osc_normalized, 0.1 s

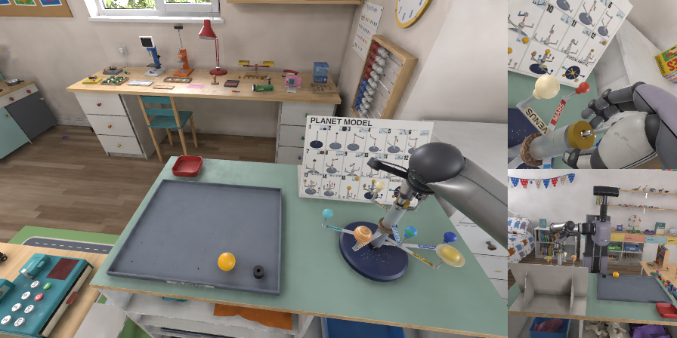R 436 -417 1032, 1 0 -100, 56 -83 0, 34, tips 13 16 105, 20 63 105, 5 62 105, -9 33 55. Base. Head -8 41. Camera 134 -14 1439, 75 -10 -65, -14 -99 0

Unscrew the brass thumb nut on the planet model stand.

[0.000, 0.000, 0.000, 0.002, 0.004, 0.012, 0.19, -0.003, 0.018, 0.000, 0.000, -0.009, 0.000, 0.006, -0.010, 0.000, 0.000, 0.000, 0.000, 0.000, 0.000, 0.000, 0.000, 0.000]
